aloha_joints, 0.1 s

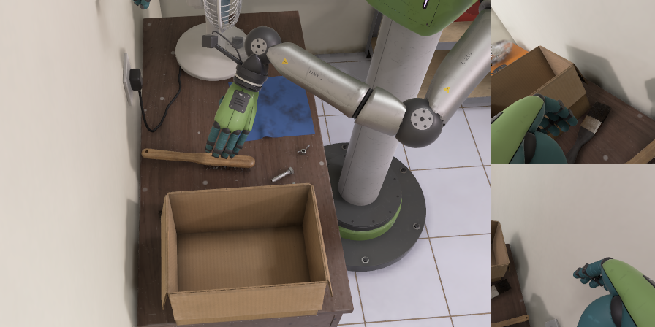R joints 112 40 -77 88 -101 93 -133, 595 -193 1311, 0 0 -100, 100 0 0, 96, tips 15 -12 123, 21 106 124, 4 106 125, -13 107 122, -28 104 102. L joints 65 4 -74 86 23 -95 105, 597 -87 972, 16 -24 -96, -87 -50 -2, 60, tips 15 -10 124, 21 -84 126, 4 -84 125, -12 -85 122, -28 -87 109. Camera 1083 465 1991, -39 -38 -84, -70 71 1
[1.143, 0.070, -1.298, 1.495, 0.400, -1.662, 1.837, 0.62, 0.015, -0.010, 0.124, 0.021, -0.084, 0.126, 0.004, -0.084, 0.125, -0.012, -0.085, 0.122, -0.028, -0.087, 0.109, 1.963, 0.698, -1.347, 1.544, -1.766, 1.624, -2.322, 1.00, 0.015, -0.012, 0.123, 0.021, 0.106, 0.124, 0.004, 0.106, 0.125, -0.013, 0.107, 0.122, -0.028, 0.104, 0.102]

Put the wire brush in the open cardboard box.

[1.128, -0.054, -1.396, 1.293, 0.352, -1.556, 1.971, 0.62, 0.015, -0.010, 0.124, 0.021, -0.085, 0.126, 0.004, -0.084, 0.125, -0.012, -0.085, 0.122, -0.027, -0.087, 0.109, 1.962, 0.699, -1.347, 1.545, -1.766, 1.623, -2.321, 1.00, 0.015, -0.012, 0.123, 0.021, 0.106, 0.124, 0.004, 0.106, 0.125, -0.013, 0.107, 0.122, -0.028, 0.104, 0.102]
